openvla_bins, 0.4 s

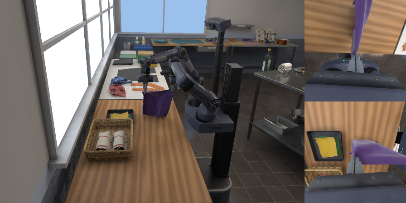R -54 -82 1913, -2 92 39, 99 -4 15, 2. L 152 -88 1926, -3 86 52, -7 -52 85, 2. Base. Camera 905, 2 -92 -39

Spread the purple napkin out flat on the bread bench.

137 145 115 128 128 128 10 138 145 114 134 128 128 0 128 128 128
